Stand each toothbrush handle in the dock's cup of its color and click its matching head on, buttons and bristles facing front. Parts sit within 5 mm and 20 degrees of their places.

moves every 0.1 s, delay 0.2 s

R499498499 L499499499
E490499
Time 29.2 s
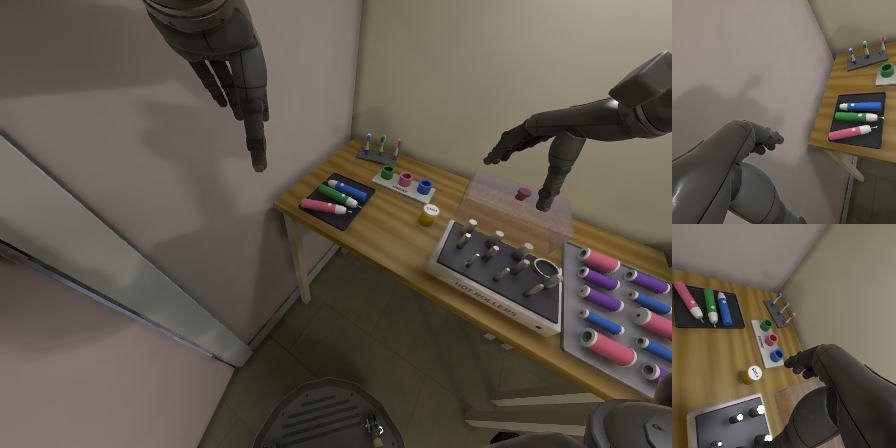C550 R576555324500600500479500598096t515488623i521606624m504606625r487607622l472604602e633555266 L478536318500600500521500402096t515512623i521394624m504394625r487393622l472396602e409505269 E488540

E465495
E431491
E400487
E380484
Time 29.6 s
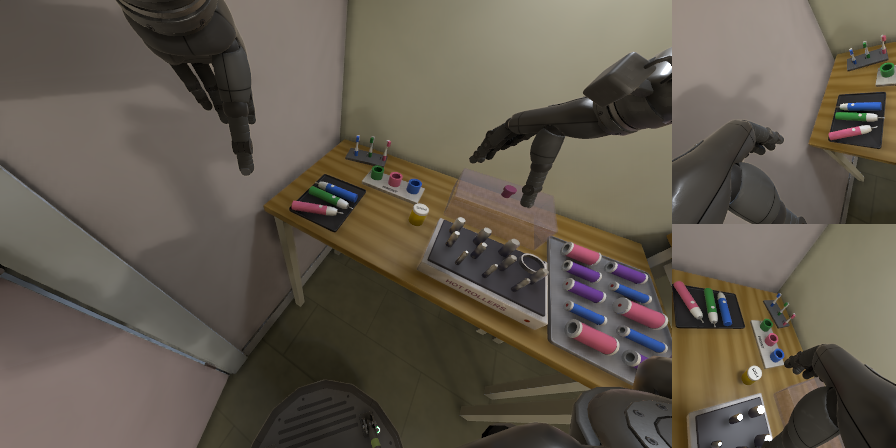C549 R569555329500600500472500596096t515488623i521606624m504606625r487607622l472604602e629555276 L472537316500600500528500404096t515512623i521394624m504394625r487393622l472396602e406505262 E483540

E375484
L500499498 E389485
E418489
hold
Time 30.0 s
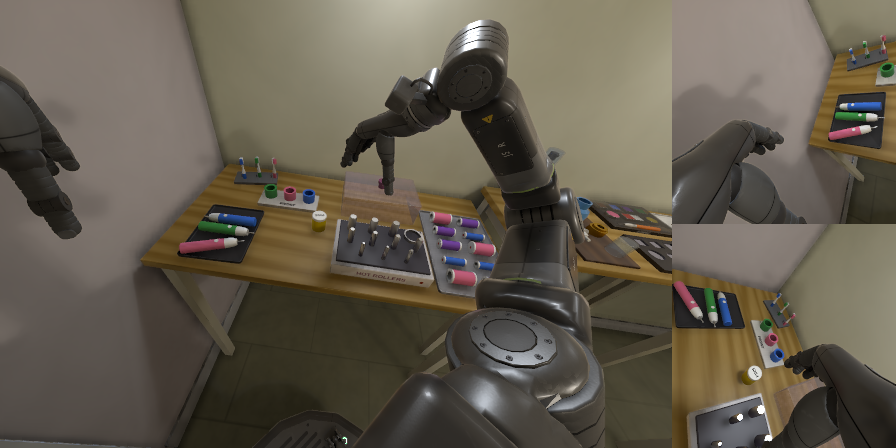C542 R508558349500600500426500567096t515488623i521606624m504606625r487607622l472604602e587558335 L432539287500600500574500433096t515512623i521394624m504394625r487393622l472396602e403507208 E452536

hold
hold
hold
hold
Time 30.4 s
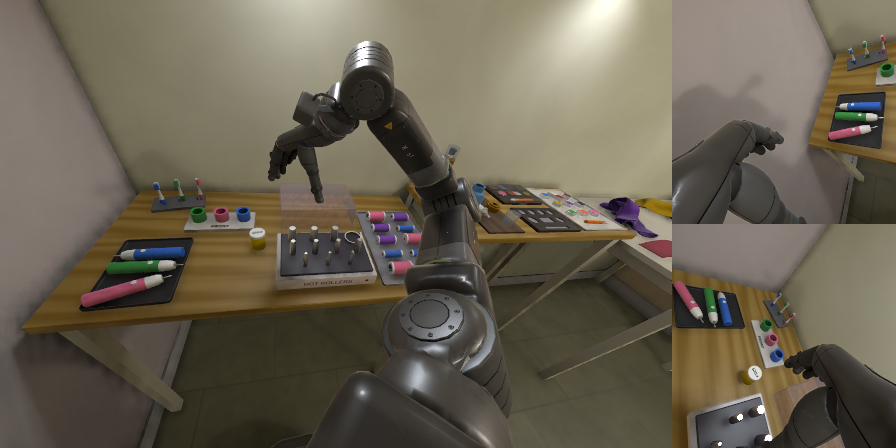C540 R489559348500600500416500555096t515488623i521606624m504606625r487607622l472604602e569559347 L424540275500600500584500445096t515512623i521394624m504394625r487393622l472396602e408508192 E443534

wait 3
Li498500500m500512501r500507501l500501501
Li496500500m500543488r500533498l502518507
Li495500500m501559464r502562474l505549500
Lm502544454r502555453l507563474
Li498500500m502520465r503531452l505544454
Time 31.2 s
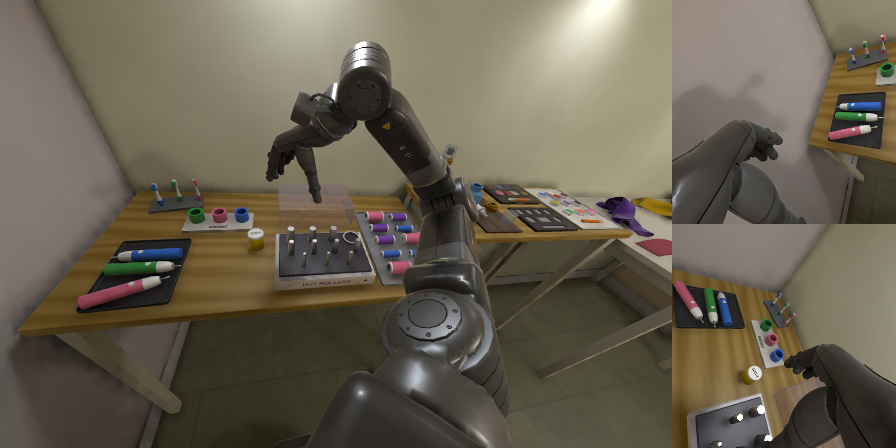C539 R488559348500600500416500554096t515488623i521606624m504606625r487607622l472604602e569559347 L423540275500600500584500446088t515512623i518395624m504424621r487415622l473406607e408508192 E443534

Ll503516459
Lm500502493r500501491
Lm500501495r500500498l501500496
Lr500500498l500500498 B501498497
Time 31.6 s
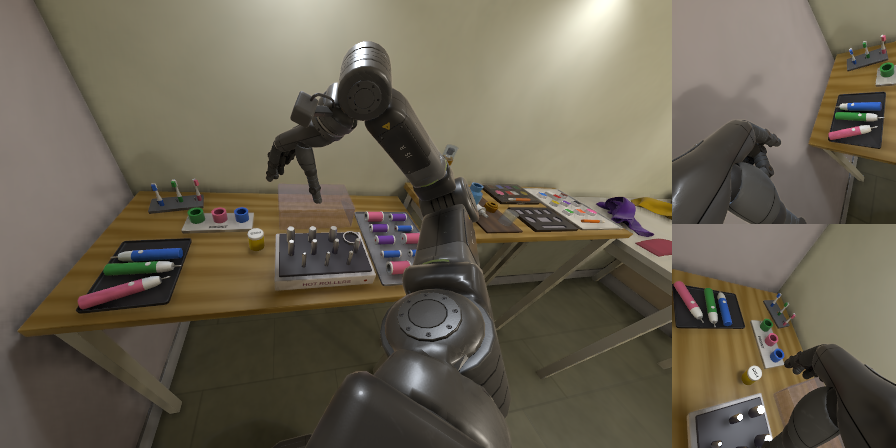C539 R488559348500600500416500554096t515488623i521606624m504606625r487607622l472604602e569559347 L423540275500600500584500446072t515512623i516395624m506456578r490460571l478461564e408508192 E443534

Ll500500498 B504491488
Lr500500498 B508480474
Lr500500498 B512469459
Lr500500498 B515459447
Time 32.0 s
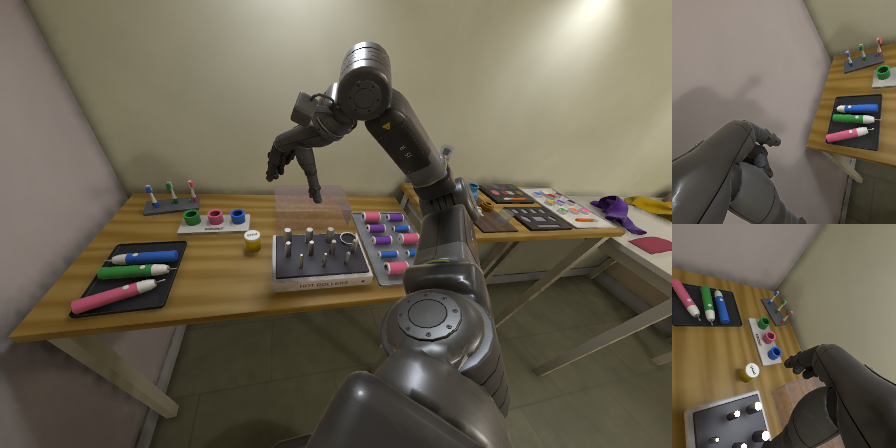C539 R488558349500600500416500554096t515488623i521606624m504606625r487607622l472604602e568559348 L423540275500600500584500446072t515512623i516395624m506457574r490460569l478461560e409508192 E443534

B517451437
B518445430
B519444427
B519444427
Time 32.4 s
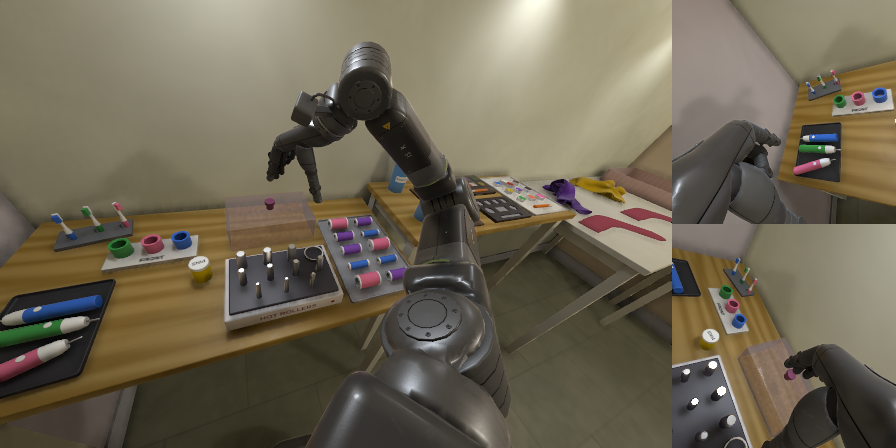C539 R488559349500600500416500555096t515488623i521606624m504606625r487607622l472604602e570559347 L424540275501600500584500446072t515512623i516395624m506457574r490460567l478461560e409508192 E443534

B518447430
B517451436
B515458445
B512466456
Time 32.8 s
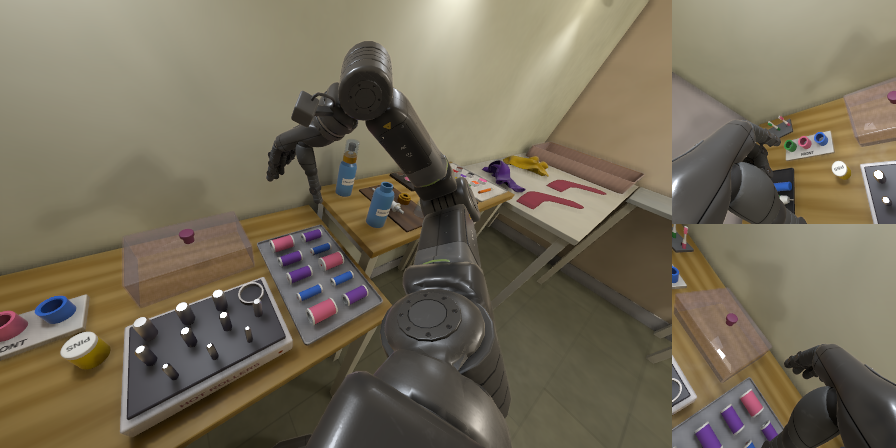C540 R488559348500600500416500555096t515488623i521606624m504606625r487607622l472604602e569558346 L424540275500600499584500445072t515512623i516395624m506457574r490460567l478461560e408508191 E443534

B508477469
B504489484
hold
hold
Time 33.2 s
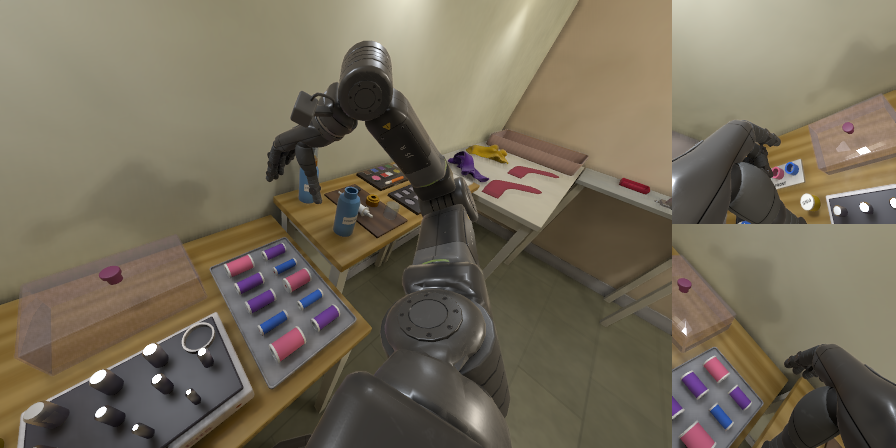C540 R488559347500600500416500554096t515488623i521606624m504606625r487607622l472604602e568559346 L423540274500600499584500446072t515512623i516395624m506457574r490460567l478461560e408508190 E443534

hold
hold
hold
hold
